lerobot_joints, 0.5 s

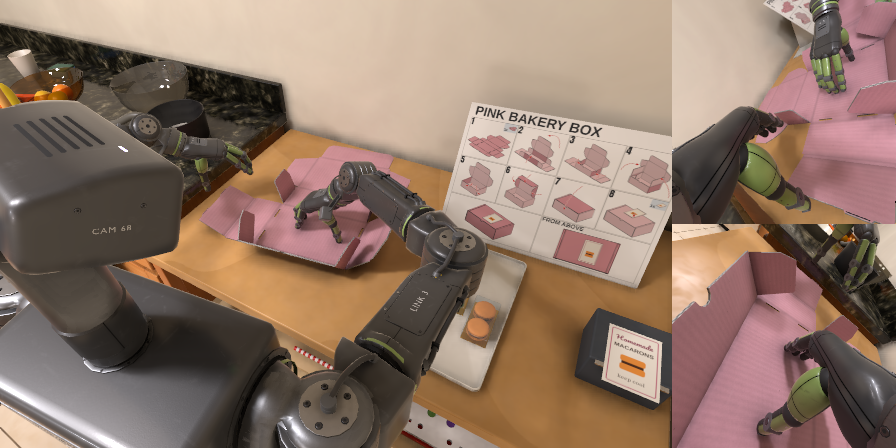R joints 81 15 -90 69 104 -52 -37, 533 54 15, 1 3 -100, 12 99 3, 96, tips 16 -12 123, 21 104 125, 4 107 125, -13 106 122, -28 104 102. L joints 85 65 -87 81 126 -50 -52, 558 315 95, 16 -19 -97, -59 77 -24, 96, tips 15 12 123, 21 -106 124, 4 -105 125, -12 -104 122, -28 -103 103. Torso joints 386. Base. Camera -79 -308 714, 64 33 -69, 40 -92 -7
{"right_j1.pos": 80.9, "right_j2.pos": 15.2, "right_j3.pos": -89.5, "right_j4.pos": 69.4, "right_j5.pos": 104.3, "right_j6.pos": -52.0, "right_j7.pos": -37.3, "right_grip.pos": 100, "right_thumb_x.pos": 15.7, "right_thumb_y.pos": -11.7, "right_thumb_z.pos": 122.7, "right_index_x.pos": 20.8, "right_index_y.pos": 104.3, "right_index_z.pos": 124.7, "right_middle_x.pos": 4.0, "right_middle_y.pos": 107.2, "right_middle_z.pos": 124.8, "right_ring_x.pos": -12.9, "right_ring_y.pos": 106.5, "right_ring_z.pos": 121.7, "right_little_x.pos": -28.5, "right_little_y.pos": 104.4, "right_little_z.pos": 102.2, "left_j1.pos": 85.0, "left_j2.pos": 65.2, "left_j3.pos": -87.4, "left_j4.pos": 80.6, "left_j5.pos": 125.7, "left_j6.pos": -49.6, "left_j7.pos": -52.3, "left_grip.pos": 100, "left_thumb_x.pos": 15.3, "left_thumb_y.pos": 11.9, "left_thumb_z.pos": 123.0, "left_index_x.pos": 20.8, "left_index_y.pos": -105.7, "left_index_z.pos": 124.2, "left_middle_x.pos": 3.7, "left_middle_y.pos": -105.1, "left_middle_z.pos": 124.9, "left_ring_x.pos": -12.2, "left_ring_y.pos": -104.4, "left_ring_z.pos": 121.8, "left_little_x.pos": -27.9, "left_little_y.pos": -102.8, "left_little_z.pos": 103.1, "t1.pos": 385.6, "forward.pos": 0.0, "left.pos": 0.0, "turn_left.pos": 0.0}

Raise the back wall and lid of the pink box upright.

{"right_j1.pos": 79.8, "right_j2.pos": 14.4, "right_j3.pos": -90.4, "right_j4.pos": 68.1, "right_j5.pos": 104.1, "right_j6.pos": -52.3, "right_j7.pos": -37.8, "right_grip.pos": 91, "right_thumb_x.pos": 15.3, "right_thumb_y.pos": -6.8, "right_thumb_z.pos": 123.2, "right_index_x.pos": 20.9, "right_index_y.pos": 106.3, "right_index_z.pos": 124.6, "right_middle_x.pos": 4.8, "right_middle_y.pos": 104.8, "right_middle_z.pos": 126.7, "right_ring_x.pos": -13.0, "right_ring_y.pos": 106.6, "right_ring_z.pos": 121.6, "right_little_x.pos": -28.0, "right_little_y.pos": 103.7, "right_little_z.pos": 102.6, "left_j1.pos": 86.0, "left_j2.pos": 51.7, "left_j3.pos": -85.0, "left_j4.pos": 68.1, "left_j5.pos": 125.8, "left_j6.pos": -60.1, "left_j7.pos": -64.4, "left_grip.pos": 52, "left_thumb_x.pos": 15.4, "left_thumb_y.pos": -18.4, "left_thumb_z.pos": 124.3, "left_index_x.pos": 20.7, "left_index_y.pos": -81.2, "left_index_z.pos": 125.6, "left_middle_x.pos": 3.8, "left_middle_y.pos": -79.0, "left_middle_z.pos": 125.0, "left_ring_x.pos": -12.1, "left_ring_y.pos": -81.6, "left_ring_z.pos": 121.9, "left_little_x.pos": -27.3, "left_little_y.pos": -79.7, "left_little_z.pos": 109.1, "t1.pos": 387.2, "forward.pos": 0.0, "left.pos": -0.1, "turn_left.pos": 0.0}
